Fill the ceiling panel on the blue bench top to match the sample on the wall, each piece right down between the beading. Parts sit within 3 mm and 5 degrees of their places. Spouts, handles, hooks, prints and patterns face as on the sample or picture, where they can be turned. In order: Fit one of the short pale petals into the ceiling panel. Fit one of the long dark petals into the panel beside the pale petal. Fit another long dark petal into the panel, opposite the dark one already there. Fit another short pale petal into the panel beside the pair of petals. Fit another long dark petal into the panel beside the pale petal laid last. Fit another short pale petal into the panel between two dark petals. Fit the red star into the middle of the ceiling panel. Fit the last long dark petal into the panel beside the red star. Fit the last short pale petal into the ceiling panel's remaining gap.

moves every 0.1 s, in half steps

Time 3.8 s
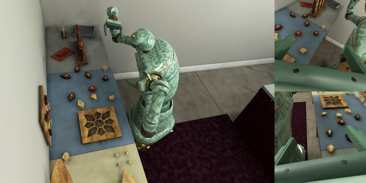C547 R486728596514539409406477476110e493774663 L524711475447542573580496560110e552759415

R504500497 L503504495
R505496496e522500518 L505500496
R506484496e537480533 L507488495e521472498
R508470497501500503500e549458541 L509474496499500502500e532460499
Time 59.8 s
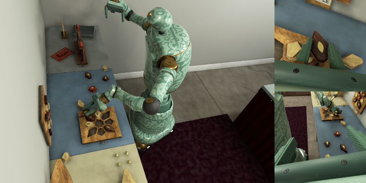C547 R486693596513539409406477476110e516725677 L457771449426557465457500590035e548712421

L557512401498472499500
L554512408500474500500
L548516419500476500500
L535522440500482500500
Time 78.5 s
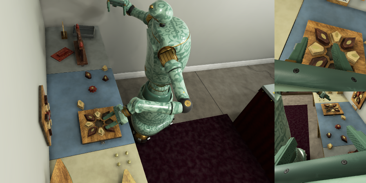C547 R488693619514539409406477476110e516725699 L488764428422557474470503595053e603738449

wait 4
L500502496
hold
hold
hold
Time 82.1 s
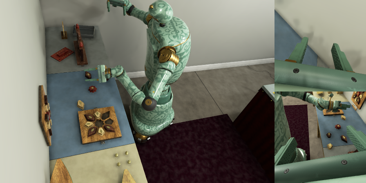C547 R488693619514540409406477476110e516725699 L448743502402510483481430569053e550749457

L525568544469508450500e440482521
L531560536467510454500e444482521
L533552528466512458500e446484522
L532544521466512462500e451484522
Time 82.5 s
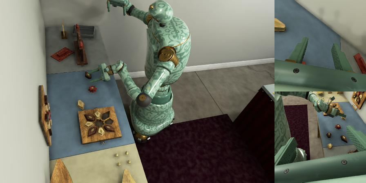C547 R488693619514540409406477476110e516725699 L454758513411542482465464586053e541744458

L530538516467512467500e455484522
L529530510472512472500e460486522
L525522504477510479500e465490520
L518518500481508484500e469494520
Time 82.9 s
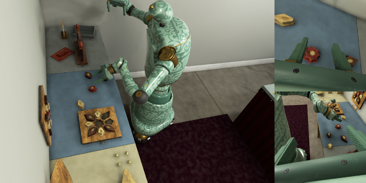C547 R488693619514540409406477476110e516725699 L460764516420556479469491595053e536740459

L513512497486504488500e472496519
L508508497493502492500
hold
L502504496500500500500
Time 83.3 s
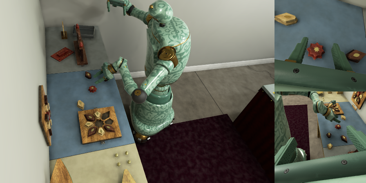C547 R488693619514539409406477476110e516725699 L462766516423559477471500596053e535738460

hold
hold
L496516495500500500518
L490532493
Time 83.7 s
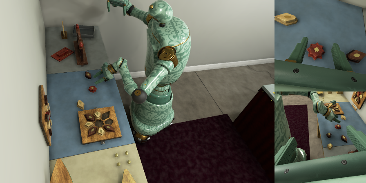C547 R488693619514540409406477476110e516725699 L461767516423559477471500596058e535739460

L484548492
L480558490502500501500
L484558492
L490550493
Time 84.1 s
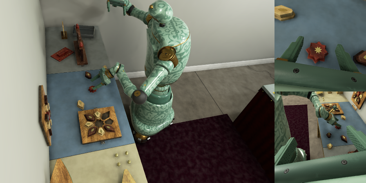C547 R488693619514540409406477476110e516725699 L457778515423559477471500596071e535742461

L496538495
L498528495500502500492
L500518496
hold
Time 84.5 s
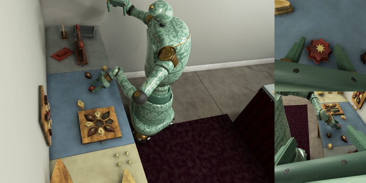C547 R488693619514540409406477476110e516725699 L456784514423559477472500596063e536744462

L501504498
L501502498502500501460
L501502498502500501460
L502502496500500500490
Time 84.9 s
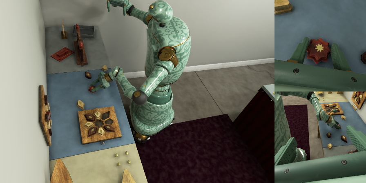C547 R488693619514540409406477476110e516725699 L456785514422559478472499596049e536744462

L502502496500500500490
L501502498500500500490
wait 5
L504488497
L503472495
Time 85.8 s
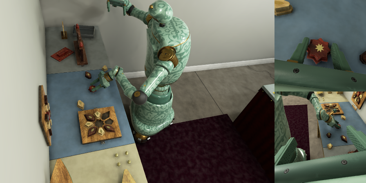C547 R488693619514540409406477476110e516725699 L456782514423559478472499596049e536743462

L506460479500496500500
L513456457500492500500
L520462430500490500500
L527472408500486500500
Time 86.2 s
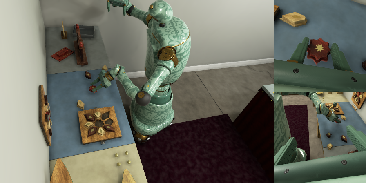C547 R488693619514539409406477476110e516725699 L459773503424559473466500594049e540738456

L530480398500484500500
L530486394500484500500
L530492394500484500500
L530498394500484500500e546464472
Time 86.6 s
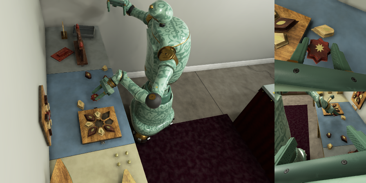C547 R488693619514539409406477476110e516725699 L465770481428559464455500590049e554731446

L530502394500484500500
L530502394500484500500
L532508395500484500500
L532510395500484500500
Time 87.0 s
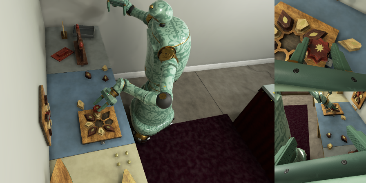C547 R488693619514539409406477476110e516725699 L472771458433559456445500584049e567722441

L529514405500486500500
L525518416500488500500
L519526438499490502500
L512532459
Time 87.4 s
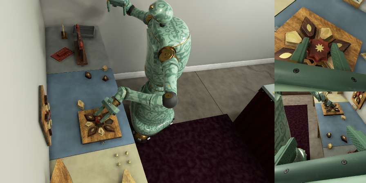C547 R488693619514539409406477476110e516725699 L476775442436559450439500579049e574719440

L507528481500496500500
L503520495
L501512498500500500500
hold
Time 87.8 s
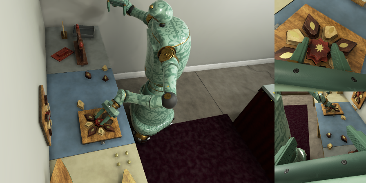C547 R488693619514540409406477476110e516725699 L476779441437559450438501578049e574720440

hold
hold
L501506498
L501508498
L502512496
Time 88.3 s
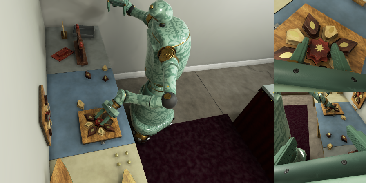C547 R488693619514540409406477476110e516725699 L476779441437559450438501578049e573720440

L504516497
L501518498
L501518498
L501518498503502499500
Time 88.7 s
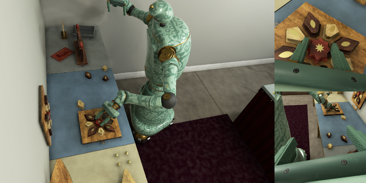C547 R488693620514539409406476476110e516725699 L476781441437558449438501578049e573721440

hold
L502516496
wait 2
L502508496
L501500498
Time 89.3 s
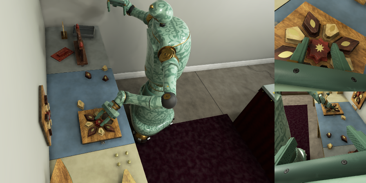C547 R488693619514539409406477476110e516725699 L476781441436558450438500579049e573721440

L503494499
L503488499
hold
hold
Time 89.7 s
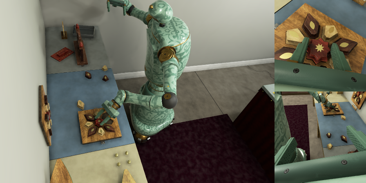C547 R488693619514539409406476476110e516725699 L476779441436559451439500579049e574720440

L502504496
hold
hold
L501504498500498500500
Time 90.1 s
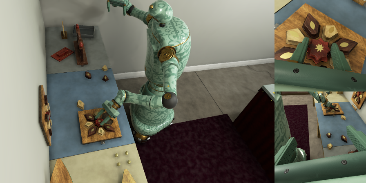C547 R488693619514540409406477476110e516725699 L476779441436559451439500579049e574720440

L499508497
L500512496
L502516496
L502518496
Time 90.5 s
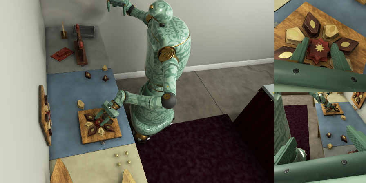C547 R488693619514540409406477476110e516725699 L476781441437559450438500579049e573721440

L502520496
L502520496501500498500
R499500493
hold
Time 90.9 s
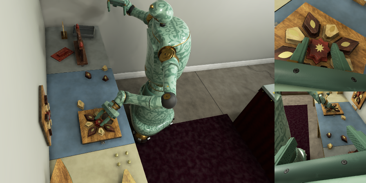C547 R488693620514539409406476476110e516725699 L476781441436558449438500579049e573721440

hold
L502510496
L502502496
L501496498
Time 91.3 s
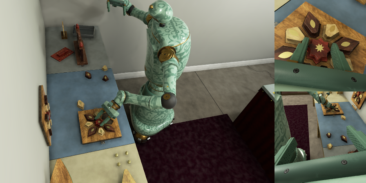C547 R488693619514540409406477476110e516725699 L476781441437559450438501579049e573721440

L501492498
hold
hold
L502502496
hold
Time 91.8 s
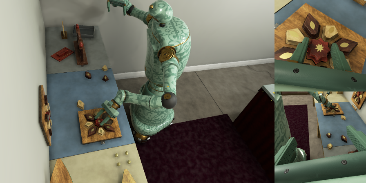C547 R488693619514540409406477476110e516725699 L476779441437559450438501579049e573720440

hold
L503506499
L504508497
L504506497
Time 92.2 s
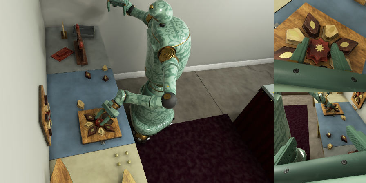C547 R488693619514540409406477476110e516725699 L476780441437559450438501579049e573720440

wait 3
L501504498
hold
L501508498
L501510498
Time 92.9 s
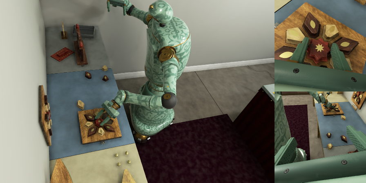C547 R488693619514540409406477476110e516725699 L476780441437559450438501579049e573721440

L501512498
L501512498
L501516498502500501500
L502520496
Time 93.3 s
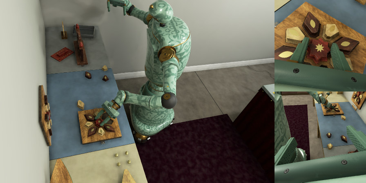C547 R488693619514539409406476476110e516725699 L476781441437559450438501579049e573721440

hold
hold
hold
L501522498
L501526498504498497500
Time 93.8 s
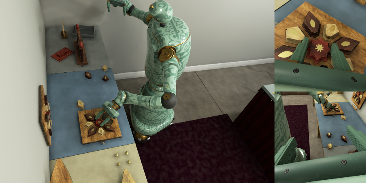C547 R488693620514539409406476476110e516725699 L476781441436558449438500579049e573721440

L501528498505500496500
L501528498505504496500
L502528496
L502526496503500495500
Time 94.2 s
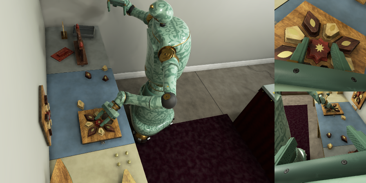C547 R488693620514539409406476476110e516725699 L476782441436558450439500579049e573721440

L501520498502498496500
L501512498
L501512498503500499500
hold
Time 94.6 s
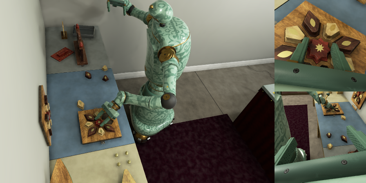C547 R488693619514539409406477476110e516725699 L476782441436558450438501579049e573722440

hold
hold
L501518498504500497500
L501526498505502496500
L502530496505500496500
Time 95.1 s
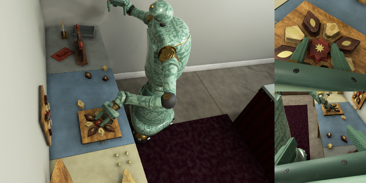C547 R489693620514539409406476476110e516725699 L476782441436558450438500579049e573722440

L502534496505498496500
hold
L502530496505500496500
L502520496504500497500
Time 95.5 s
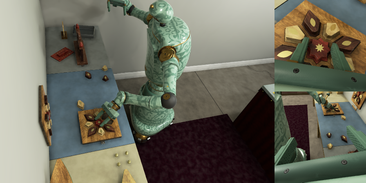C547 R488693620514539409406476476110e516725699 L476782441437559450438500579049e573722440

L501512498501500498500
L501510498
hold
hold
hold
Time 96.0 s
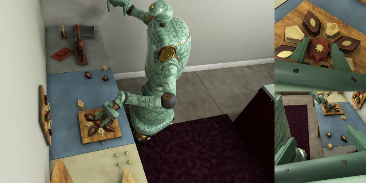C547 R488693619514539409406476476110e516725699 L476782441437559450438500579049e573722440

L501510498501500498510
L501510498501500498509
hold
L502504496
L502502496
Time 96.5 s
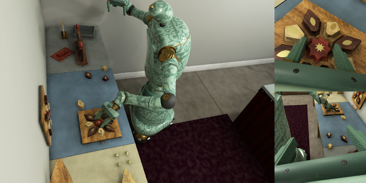C547 R488693619514540409406477476110e516725699 L476783441437559450438501579059e573722440

L502486496501500503500
L501468503
L494464524
L488470550500500500533
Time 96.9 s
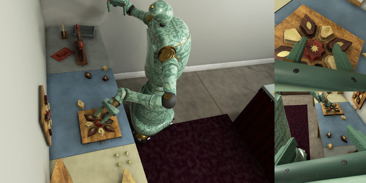C547 R488693619514540409406476476110e516725699 L475776445436559450438500579058e573720440

L479478575500502500500e448520509
L474486590
L473490596500502500500
L475494597
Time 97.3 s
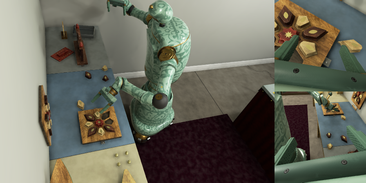C547 R488693619514540409406477476110e516725699 L470772465436559451439500579091e562726443

L476498595500502500500
L475500597500504500500
L473500596
L473502596500502500500e407542567
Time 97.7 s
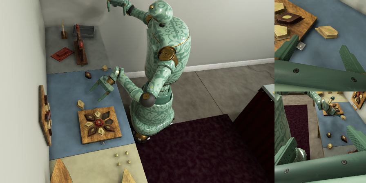C547 R488693619514540409406477476110e516725699 L464771487435559452441500580091e546735451

L475504597
L474502595500502500500
L474504595500502500500
L473506596500504500500
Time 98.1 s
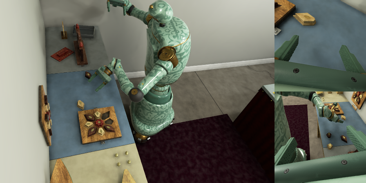C547 R488693619514540409406477476110e516725699 L458771509435559453442500581091e531743466

L473508596
L473508596
L473510596500502500500
L474512595e451506603
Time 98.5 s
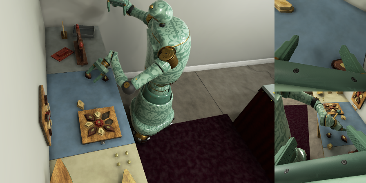C547 R488693619514540409406477476110e516725699 L452773530434560454443500582091e520749485

L475514588501504503500
L476516578
L478518561
L482520545
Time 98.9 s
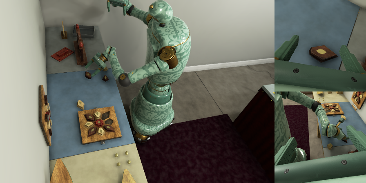C547 R488693619514540409406477476110e516725699 L446776547433559455444500583091e513748501

L490520524
L495516509
L497510501
hold
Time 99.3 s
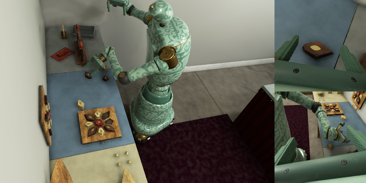C547 R488693619514540409406477476110e516725699 L445779549433559455444500583091e512748505

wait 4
L504500497
hold
hold
hold
L497512496
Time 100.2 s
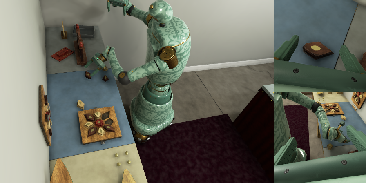C547 R488693619514540409406477476110e516725699 L445779549433559455444499583091e512748505

L495522493501502498500
L495526493
L496524494500500500492
L501516498
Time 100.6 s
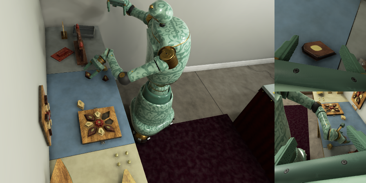C547 R488693619514540409406477476110e516725699 L443784548433560455444500583085e512748505

L503508499
hold
hold
L502502496500500500460
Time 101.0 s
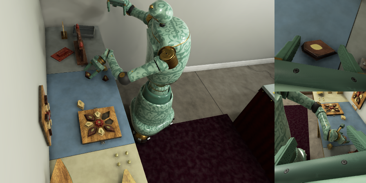C547 R488693619514540409406477476110e516725699 L443785548433560455444500583083e512748505

L501502498500500500460
L503502499500500500490
L504502497500500500490
L504502497500500500490
hold
hold
L501502498
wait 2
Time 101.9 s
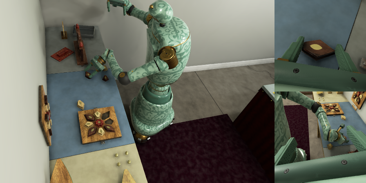C547 R488693619514540409406477476110e516725699 L443785548433560455444500583069e512748505

Le502510521
L502502501500502500500e518538530
Le533556542
L504502500e538558549
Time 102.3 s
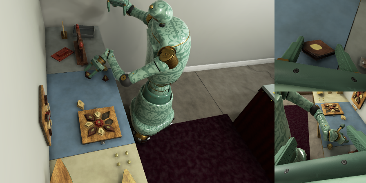C547 R488693619514540409406477476110e516725699 L443785549433560456445500583069e517755507

Le538552553
L503504499e538546558
L502504501500502500500e538540562
Le537534564
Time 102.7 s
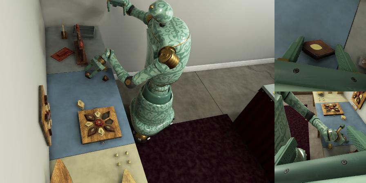C547 R488693619514540409406477476110e516725699 L443785548433559455444500583069e526766516

L502502501e536528566
Le533520567
L503490499
L505474496
